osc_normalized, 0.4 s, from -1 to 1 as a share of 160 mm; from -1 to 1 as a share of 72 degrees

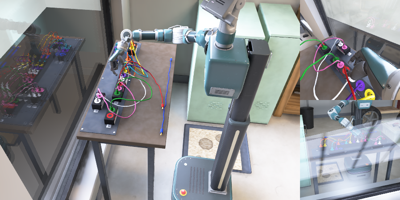R 587 -189 111, -34 50 -79, 87 49 -6, 10, tips 15 28 124, 15 64 125, 6 44 74, -10 40 66, -22 39 59. Base. Camera 196 1061 1120, 12 -72 -69, -99 -16 0

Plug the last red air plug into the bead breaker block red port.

[-0.045, 0.058, 0.243, 0.000, 0.000, 0.000, 0.82, 0.000, 0.000, 0.000, 0.000, 0.000, 0.000, 0.000, 0.000, 0.000, 0.000, 0.000, 0.000, 0.000, 0.000, 0.000, 0.000, 0.000, 0.000]
